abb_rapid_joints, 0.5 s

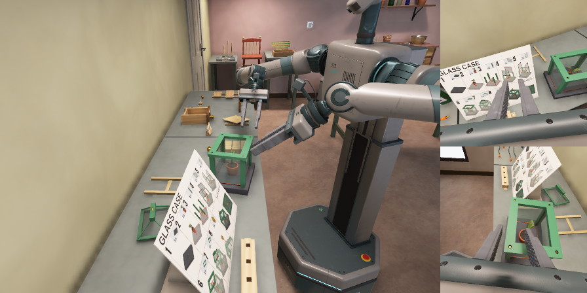R joints 62 50 -63 139 -119 66 28, 506 -77 245, 38 60 -70, 84 -54 0, 50. L joints 119 71 -115 122 -99 39 22, 635 289 350, 63 -43 -64, -57 -82 0, 22. Torso joints 747. Base. Camera 913 886 724, -24 -84 -49, -96 29 -4
T_ROB_R: MoveAbsJ [62.0,49.9,-62.7,139.4,-118.5,65.7,28.4], vmax, fine, tool0;
T_ROB_R: g_MoveTo 49.9;
T_ROB_L: MoveAbsJ [118.5,71.1,-115.5,121.7,-98.5,38.7,22.2], vmax, fine, tool0;
T_ROB_L: g_MoveTo 22.2;
Set_torso [746.7];
Set_base [0.0,0.0,0.0];

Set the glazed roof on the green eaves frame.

T_ROB_R: MoveAbsJ [61.9,49.9,-62.7,139.3,-118.6,65.5,28.3], vmax, fine, tool0;
T_ROB_L: MoveAbsJ [118.4,71.1,-115.5,121.4,-98.2,38.5,21.8], vmax, fine, tool0;
Set_base [55.2,89.2,-5.0];
